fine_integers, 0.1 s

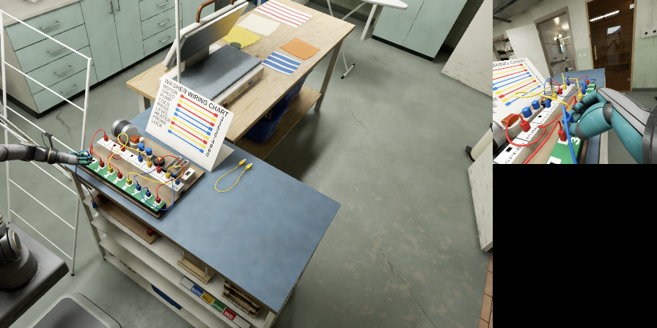R 515 145 1028, 83 -8 -55, -5 -100 7, 12, tips 13 28 105, 17 52 105, 3 52 105. Base. Camera -61 -834 2156, 62 28 -73, 52 -84 12
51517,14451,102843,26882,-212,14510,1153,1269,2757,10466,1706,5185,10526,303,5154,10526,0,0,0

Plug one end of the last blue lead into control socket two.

54156,16604,101745,26913,-151,14558,0,1466,4556,9827,1672,3979,10110,357,4558,10324,0,-3,0
